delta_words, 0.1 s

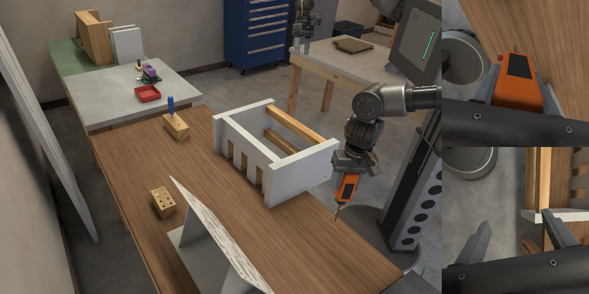R 372 509 1446, -1 93 -37, -70 -27 -66, 72. L 369 653 695, 0 100 2, -100 0 5, 42. Base. Camera 937, -1 59 81, 100 1 0

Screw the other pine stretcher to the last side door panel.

R right 0 L up 1 close 10 B514500488
